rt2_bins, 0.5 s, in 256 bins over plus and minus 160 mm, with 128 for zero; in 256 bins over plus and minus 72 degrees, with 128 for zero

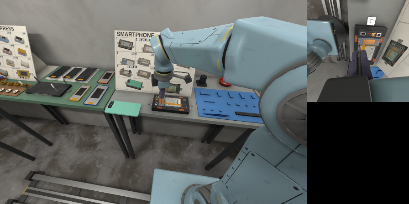R 381 210 99, 0 0 -100, 96 27 0, 7. Base. Head 8 46. Camera 19 196 426, 69 10 -72, 14 -99 0

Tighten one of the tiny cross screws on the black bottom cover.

0 128 128 131 128 128 128 253 128 128 128 128 128
